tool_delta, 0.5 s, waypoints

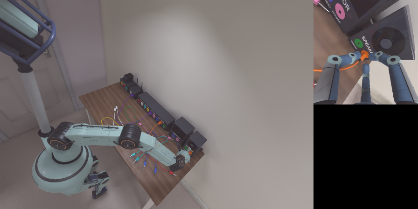R 416 988 475, 56 56 60, 83 -41 -39, 24, tips 0 -22 146, 14 8 144, -19 12 146. Base. Camera 1889, 13 72 68, 98 -18 0

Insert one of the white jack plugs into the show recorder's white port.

R598343437521504486503t500499500i505503502m500500501 B500500500
